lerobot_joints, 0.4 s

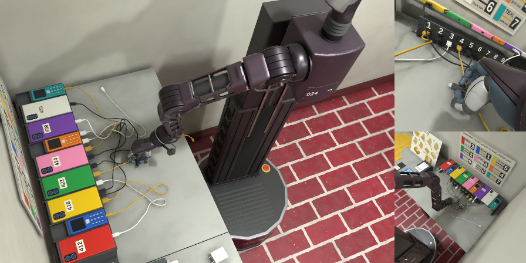R joints -21 64 -81 78 -16 -67 -147, -5 -541 4, 24 -27 -93, -21 -95 22, 4, tips 15 27 91, 15 52 92, 5 36 62, -8 34 55, -18 33 50. Torso joints 839. Base. Camera 716 -735 1450, -46 27 -84, 32 94 12
{"j1.pos": -20.7, "j2.pos": 64.4, "j3.pos": -81.5, "j4.pos": 77.8, "j5.pos": -15.9, "j6.pos": -67.3, "j7.pos": -147.2, "grip.pos": 5, "thumb_x.pos": 14.7, "thumb_y.pos": 27.2, "thumb_z.pos": 90.9, "index_x.pos": 14.8, "index_y.pos": 51.9, "index_z.pos": 92.2, "middle_x.pos": 4.6, "middle_y.pos": 36.2, "middle_z.pos": 62.2, "ring_x.pos": -8.3, "ring_y.pos": 34.2, "ring_z.pos": 55.3, "little_x.pos": -18.3, "little_y.pos": 32.8, "little_z.pos": 49.8, "t1.pos": 839.1, "forward.pos": 0.0, "left.pos": 0.0, "turn_left.pos": 0.0}

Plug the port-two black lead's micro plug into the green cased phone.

{"j1.pos": -20.6, "j2.pos": 64.0, "j3.pos": -81.5, "j4.pos": 76.5, "j5.pos": -16.0, "j6.pos": -66.5, "j7.pos": -147.0, "grip.pos": 5, "thumb_x.pos": 14.6, "thumb_y.pos": 27.3, "thumb_z.pos": 90.4, "index_x.pos": 14.7, "index_y.pos": 51.5, "index_z.pos": 92.1, "middle_x.pos": 4.7, "middle_y.pos": 36.9, "middle_z.pos": 62.6, "ring_x.pos": -8.3, "ring_y.pos": 34.2, "ring_z.pos": 55.3, "little_x.pos": -17.8, "little_y.pos": 32.9, "little_z.pos": 50.3, "t1.pos": 839.2, "forward.pos": 0.1, "left.pos": -0.1, "turn_left.pos": 0.0}
